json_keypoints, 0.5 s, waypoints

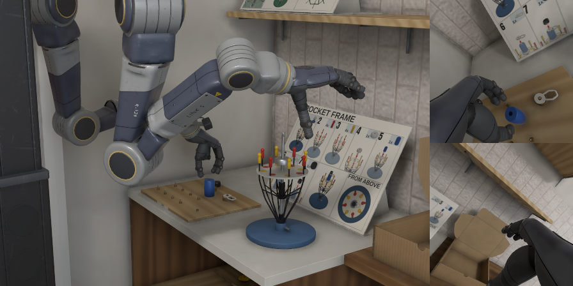R 380 -359 377, 57 -10 -82, 81 -13 57, 96, tips 15 -12 123, 21 106 124, 4 106 125, -13 107 122, -28 104 102. L 563 252 85, 0 -1 -100, -99 -11 0, 43, tips 15 -17 124, 24 -75 125, 6 -76 125, -10 -40 66, -21 -39 59. Base. Camera -487 -1110 597, 60 76 -24, 78 -62 0
{"right": {"points": [312.4, -347.5, 475.1, 333.7, -351.1, 343.6, 427.3, -366.8, 410.3], "thumb": [15.0, -12.0, 123.1], "index": [21.1, 105.7, 124.2], "middle": [4.0, 106.3, 125.3], "ring": [-12.5, 106.7, 121.6], "little": [-28.1, 104.4, 102.2]}, "left": {"points": [563.3, 252.7, 205.2, 532.0, 248.6, 85.2, 594.7, 255.6, 85.2], "thumb": [14.8, -17.5, 124.3], "index": [24.0, -75.4, 125.2], "middle": [6.3, -75.7, 125.3], "ring": [-9.6, -40.4, 66.1], "little": [-20.9, -38.7, 59.3]}, "base": [0.0, 0.0, 0.000]}

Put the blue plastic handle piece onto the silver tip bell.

{"right": {"points": [312.2, -347.6, 475.1, 333.5, -351.2, 343.5, 427.1, -366.8, 410.3]}, "left": {"points": [563.3, 249.3, 177.8, 532.4, 245.9, 57.7, 595.1, 252.9, 57.9], "thumb": [14.8, -19.6, 124.3], "index": [24.0, -73.3, 125.2], "middle": [6.3, -73.6, 125.3], "ring": [-9.7, -40.5, 66.2], "little": [-20.6, -38.6, 59.2]}, "base": [-0.1, -0.1, 0.000]}
